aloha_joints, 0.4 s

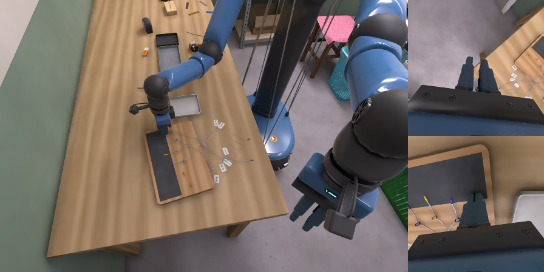R joints 5 34 76 0 -106 -142, 640 -260 31, 8 0 -100, -68 -73 -5, 2. L joints 0 85 26 0 -95 165, 816 216 331, 28 0 -96, -24 -97 -7, 14. Torso joints 574. Camera 976 100 739, -47 -25 -85, -48 88 0
[0.002, 1.486, 0.460, 0.004, -1.662, 2.886, 0.15, 0.081, 0.596, 1.329, 0.008, -1.848, -2.470, 0.03, 0.574]

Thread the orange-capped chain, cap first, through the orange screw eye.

[0.002, 1.485, 0.461, 0.004, -1.663, 2.886, 0.15, 0.111, 0.654, 1.225, 0.009, -1.802, -2.499, 0.00, 0.574]
